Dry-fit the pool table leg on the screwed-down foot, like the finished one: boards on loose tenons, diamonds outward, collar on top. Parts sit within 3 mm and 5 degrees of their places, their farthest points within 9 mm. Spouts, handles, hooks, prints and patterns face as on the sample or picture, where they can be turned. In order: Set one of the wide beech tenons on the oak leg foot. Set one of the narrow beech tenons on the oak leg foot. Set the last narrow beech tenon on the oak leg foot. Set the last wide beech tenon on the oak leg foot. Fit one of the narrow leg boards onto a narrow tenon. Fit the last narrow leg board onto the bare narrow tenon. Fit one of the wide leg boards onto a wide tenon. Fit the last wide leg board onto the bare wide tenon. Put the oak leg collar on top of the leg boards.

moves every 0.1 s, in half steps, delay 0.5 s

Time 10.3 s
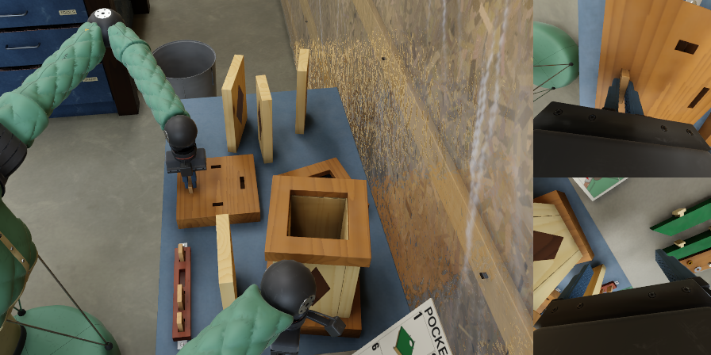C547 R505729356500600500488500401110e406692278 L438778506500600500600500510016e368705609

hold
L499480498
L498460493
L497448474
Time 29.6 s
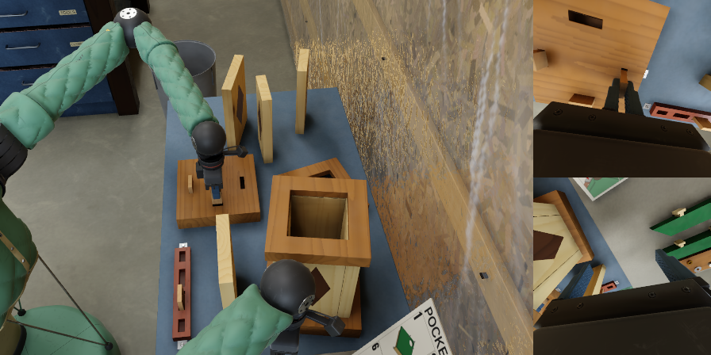C547 R505729356500600500488500401110e406691278 L459770489500600500510500401011e393697595

L498500501
L499504502
L500508500
L498512499
L498512499
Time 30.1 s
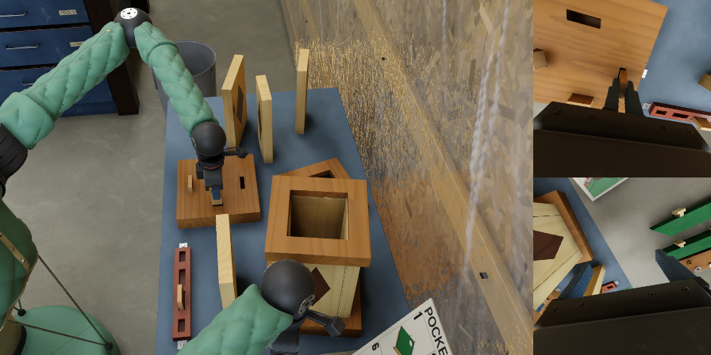C547 R505729356500600500488500401110e406691278 L459770488500600500510500401011e393697595

L498510499
L499508498
L499506498
hold
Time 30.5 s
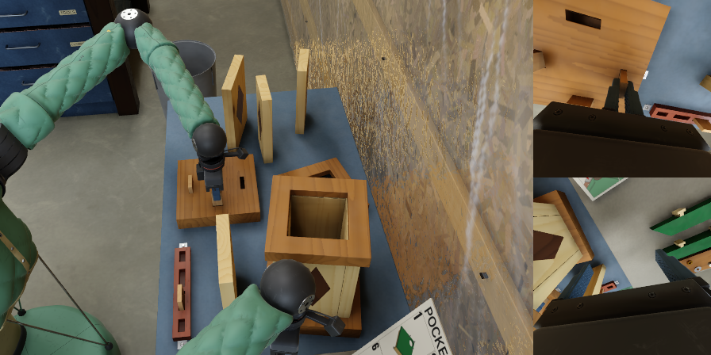C547 R505729356500600500488500401110e406691278 L460772488500600500510500401011e393698595

hold
L498514499
L498524499
L498532499e512506493
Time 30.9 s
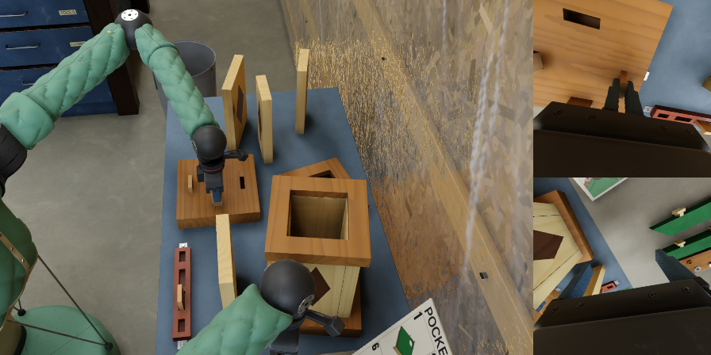C547 R505728356500600500488500401110e406691278 L460773488500600500510500401011e394699595

L496534499e516502488
L496530499e516510490
L498526499e516512490
hold
L498516499
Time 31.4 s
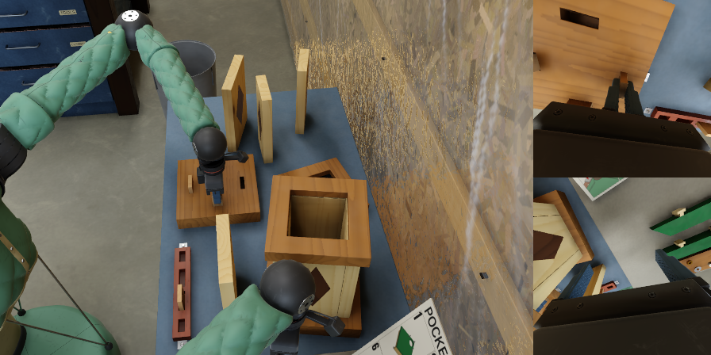C547 R505729356500600500488500401110e406691278 L460776488500600500510500401011e394699595

L498502499
L498490499500500500517
L498488499
hold
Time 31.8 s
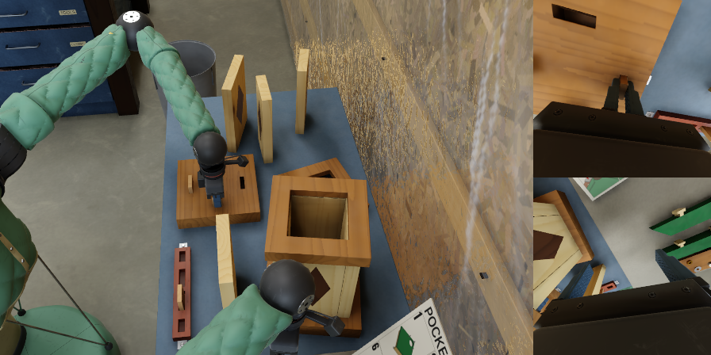C547 R505728356500600500488500401110e406692278 L460779488500600500510500401011e395700594

L496490499
hold
hold
hold
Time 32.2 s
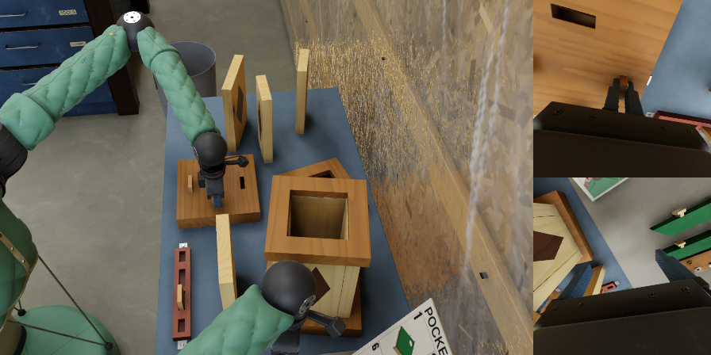C547 R505729356500600500488500401110e406692278 L460779488500600500510500401014e394700595

hold
L496478499
L497458497500498500500
L495446488500486500500
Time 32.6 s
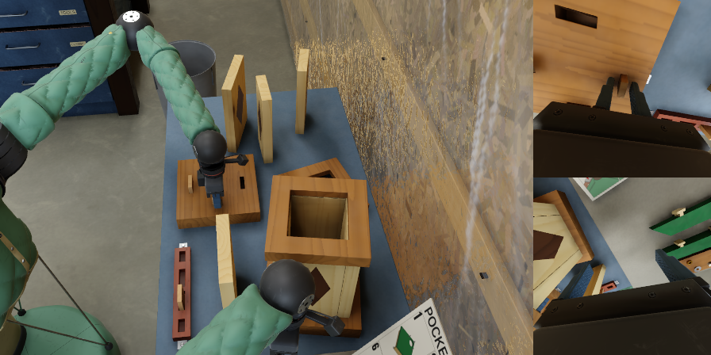C547 R505728356500600500488500401110e406691278 L460777489500600500510500401028e394700595

L491448476500472500500e518476482
L485464460500464500500e528474475
L481482444500462500500e542476465
L479496433500460500500
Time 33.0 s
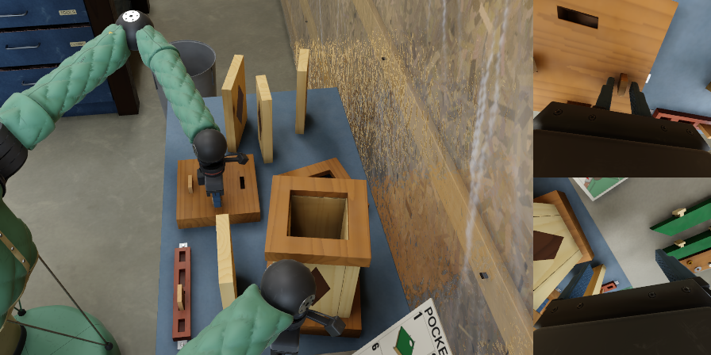C547 R505729356500600500488500401110e406691278 L459774489500600500511500401028e394699595

L477502426500462500500
L475504423500462500500
L475504425500462500503e559482443
L477502426500462500500e558480440
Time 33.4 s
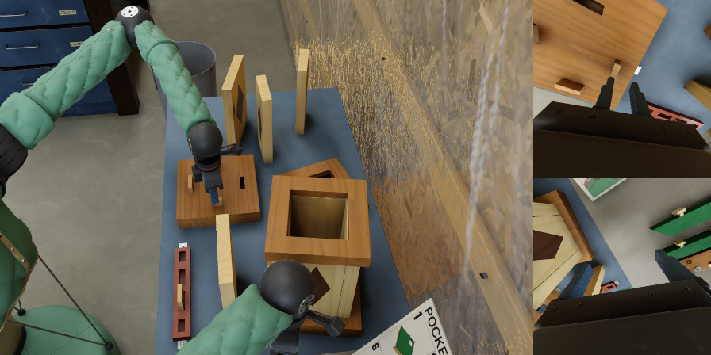C547 R505728356500600500488500401110e406691278 L457766480500600500535499406028e398693591

L477502424500460500500e560484435
L477502426500460500500e555486435
L479500427500462500500e553486435
L477500424498460499500e553486430
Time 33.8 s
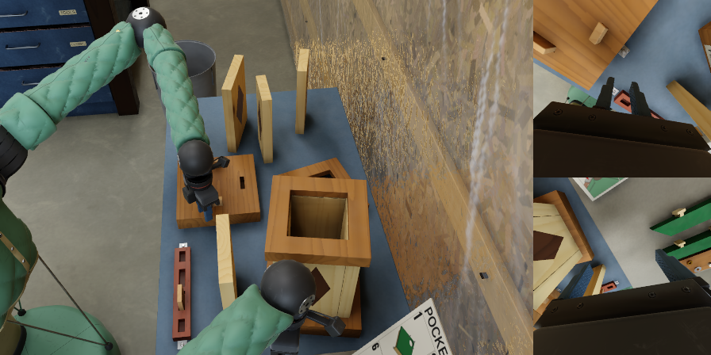C547 R505729356500600500488500401110e406691278 L453767467500600500557500418028e406691584

L479500425498460501503e551488430
L480498423499462502500
L482498421500462500500
L484500422500460500500
